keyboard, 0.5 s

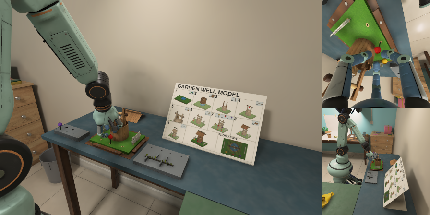R -212 367 606, -4 92 39, -99 1 -12, 26, tips 0 -20 147, 18 10 147, -19 11 147. Base. Camera 454, 2 37 93, 100 -4 0

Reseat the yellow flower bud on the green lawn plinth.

> a3 r6 s4 q1 z6 thumb 0 -4 0 index 3 1 -1 middle -2 1 0
